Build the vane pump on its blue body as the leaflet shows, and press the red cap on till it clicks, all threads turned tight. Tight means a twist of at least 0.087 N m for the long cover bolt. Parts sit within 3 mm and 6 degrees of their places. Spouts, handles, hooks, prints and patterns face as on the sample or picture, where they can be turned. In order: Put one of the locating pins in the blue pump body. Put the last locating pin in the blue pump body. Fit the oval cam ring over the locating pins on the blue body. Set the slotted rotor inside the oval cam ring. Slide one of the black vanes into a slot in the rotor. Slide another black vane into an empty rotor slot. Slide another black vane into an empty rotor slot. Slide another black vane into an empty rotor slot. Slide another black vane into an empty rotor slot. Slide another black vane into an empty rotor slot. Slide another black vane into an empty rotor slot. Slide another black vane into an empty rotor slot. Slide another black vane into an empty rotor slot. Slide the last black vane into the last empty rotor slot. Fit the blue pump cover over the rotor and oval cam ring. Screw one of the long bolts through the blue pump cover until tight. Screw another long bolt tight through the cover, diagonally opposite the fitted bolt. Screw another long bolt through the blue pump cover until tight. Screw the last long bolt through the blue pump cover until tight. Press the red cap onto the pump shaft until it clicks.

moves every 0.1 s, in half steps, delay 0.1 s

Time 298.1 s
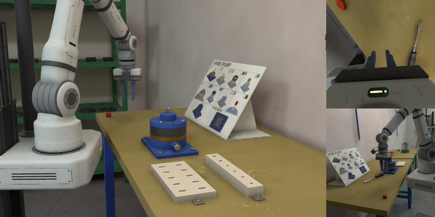C512 R460568609501600500600499498028e430453539

R436514589502472501500
R436514589502472501500
R436516589502472501500
R437518588502472501500
R444528578500474500500
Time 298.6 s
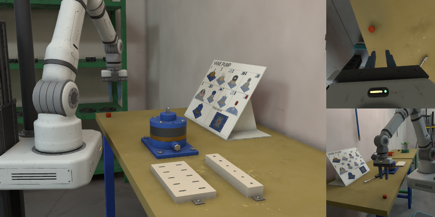C512 R443572633501600501597499523028e427459556

R457544561500480500500
R473552540502488501500
R488546519502494501500
R496528505
R500512500
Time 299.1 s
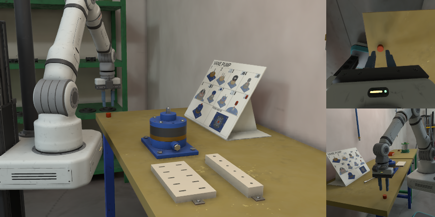C512 R434582644501600501593499536028e424467570

hold
hold
hold
R500510500500500500516
R500522500
R498534499
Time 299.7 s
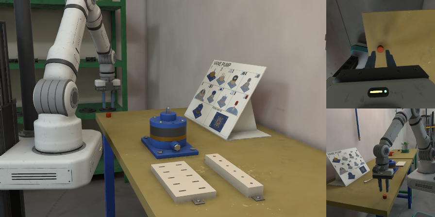C512 R434584644500600501593499536030e424468571

R498538499
R498534499
R501526498
R501512498
R500502500
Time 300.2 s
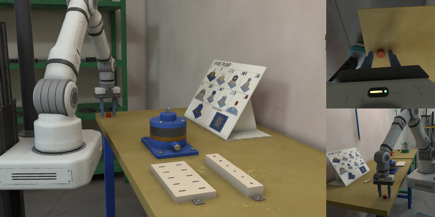C512 R434593644500600501593499536044e425472575

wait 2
R500500500500500500460
R500500500500500500460
R500500500500500500460
R500500500500500500460
hold
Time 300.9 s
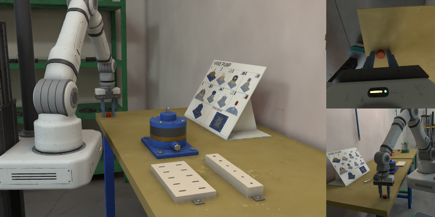C512 R434593644500600501593499536031e425472575

hold
hold
hold
R500484500
R501464498
R504440491
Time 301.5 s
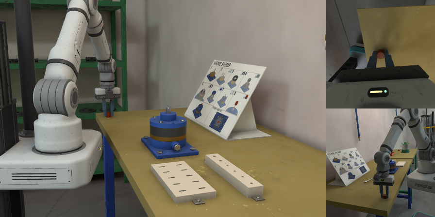C512 R434593644500600501593499536022e425471575

R513428480
R528434456
R540450433
R549462417
R554470411
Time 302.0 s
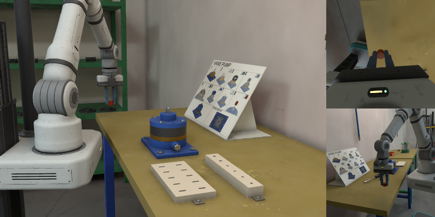C512 R440577635500600501593499536022e426462561

R555474409
R555476409
R555476409
R555474409
R555474409
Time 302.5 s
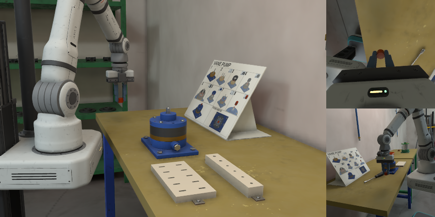C512 R455569611500600501593499536022e428454541

R555476409
R555476409
R555474409
R557474410
R557474410
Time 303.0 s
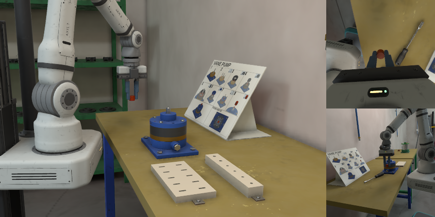C512 R469562586500600502593499536022e425449524

R558474409
R556476407
R557476410
R558474411
R557474410
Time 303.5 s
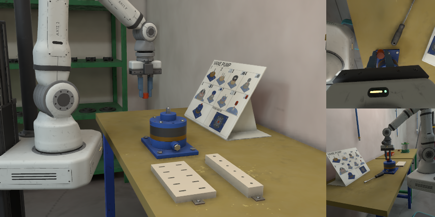C512 R485556562501600501593499536022e420448514

R558474409
R557476410
R556482415
R545504429
R535526449
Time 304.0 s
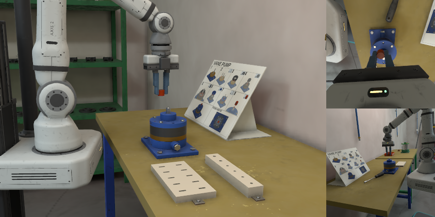C512 R499550538501600501593499536022e420448512

R521538471
R510534487
R502520497
R500506500
hold
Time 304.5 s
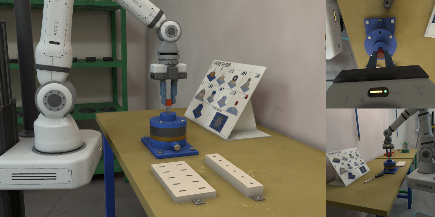C512 R504557530501600500593499536022e426449514

hold
R500502500
R500506500
R500510500
R500514500
R500516500
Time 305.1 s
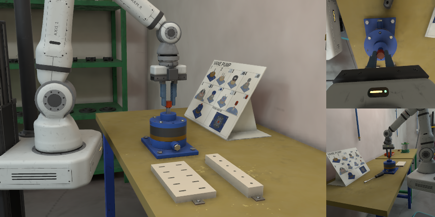C512 R504558530501600500593499536022e427449514

R500518500
R500520500
R500520500
R500520500
R500526500
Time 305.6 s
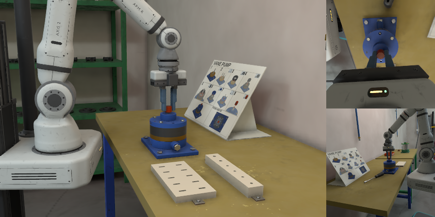C512 R504562530501600500593499536022e430449514

hold
hold
R500526500
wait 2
R500518500
R500510500
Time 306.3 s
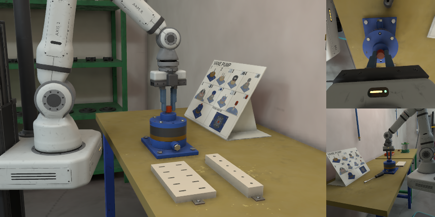C512 R504562530502600500593498536022e430449514

R500502500
R500494500
hold
hold
R502496501500500500538
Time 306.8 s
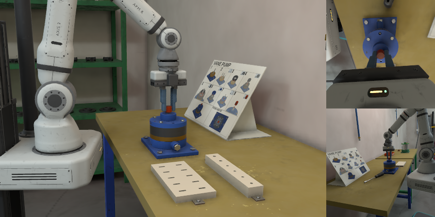C512 R504562530501600500593499536022e429449514

R502498501
R500500500
R498500499
R498486499
R500468500
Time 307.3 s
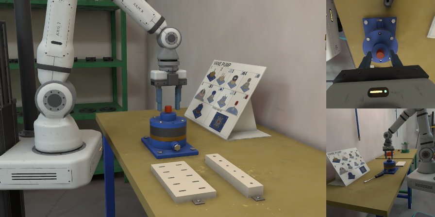C512 R504562530501600500593499536056e430449514

R500444500
R500426500
R500418500
R500420500
R500438500
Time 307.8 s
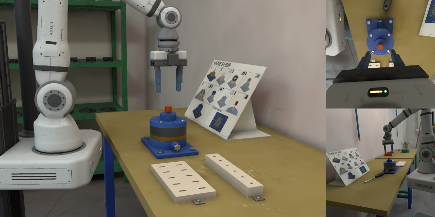C512 R504544530501600500593498536060e421448512

R500460500
R502482501
R502494501
hold
hold
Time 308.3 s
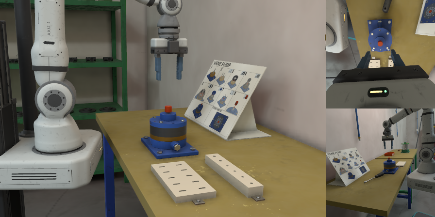C512 R504536530501600500593499536060e417448512

hold
hold
hold
hold
hold
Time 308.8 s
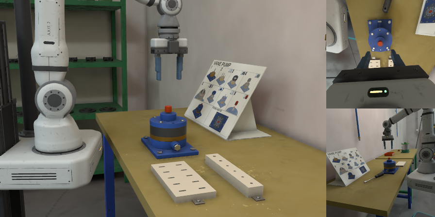C512 R504536530501600500593499536060e417448512

hold
hold
hold
hold
hold
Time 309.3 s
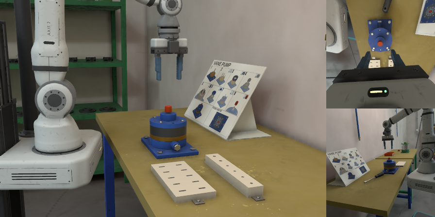C512 R504536530501600500593499536060e417448512

done
